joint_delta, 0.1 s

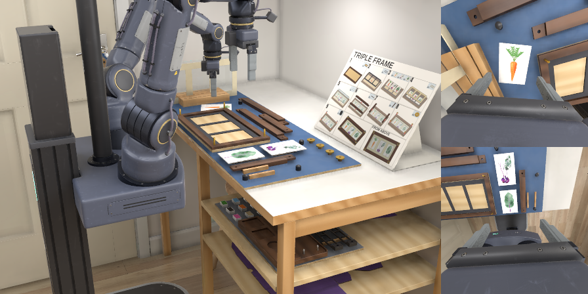R joints -30 13 5 96 -18 83 39, 369 -80 288, 0 0 -100, 0 -100 0, 110. L joints 22 35 -8 76 -15 61 -44, 496 464 83, 0 0 -100, -38 -93 0, 99. Torso joints 474. Camera -257 -1450 653, 35 86 -37, 92 -38 -3

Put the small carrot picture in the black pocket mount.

R500499500501500500500500 L507530500496500470502500
